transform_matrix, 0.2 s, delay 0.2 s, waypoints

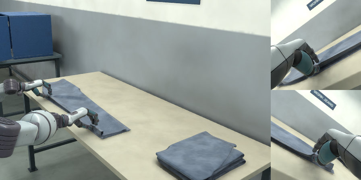R 725 -353 39, 67 -1 -74, 74 -1 67, 11, tips 22 45 153, 31 74 156, 6 77 154. L 716 245 36, 66 -1 -75, -75 0 -66, 9, tips 21 -44 152, 30 -73 155, 6 -74 153. Base. Camera 27 -1633 733, 58 75 -32, 80 -60 3
right matrix: 0.010 0.738 0.674 0.725 1.000 -0.006 -0.008 -0.353 -0.001 0.674 -0.738 0.039; gripper: 0.011; thumb: 0.022 0.045 0.153; index: 0.031 0.074 0.156; middle: 0.006 0.077 0.154
left matrix: -0.008 -0.748 0.664 0.716 -1.000 0.002 -0.009 0.245 0.005 -0.664 -0.748 0.036; gripper: 0.009; thumb: 0.021 -0.044 0.152; index: 0.030 -0.073 0.155; middle: 0.006 -0.074 0.153
base: 0.000 0.000 0.000

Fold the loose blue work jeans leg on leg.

right matrix: 0.009 0.738 0.674 0.718 1.000 -0.006 -0.007 -0.354 -0.001 0.674 -0.738 0.046; gripper: 0.044; thumb: 0.022 0.025 0.153; index: 0.030 0.090 0.155; middle: 0.006 0.090 0.154
left matrix: -0.007 -0.748 0.664 0.709 -1.000 0.003 -0.008 0.245 0.004 -0.664 -0.748 0.042; gripper: 0.044; thumb: 0.022 -0.025 0.154; index: 0.030 -0.091 0.155; middle: 0.006 -0.090 0.155
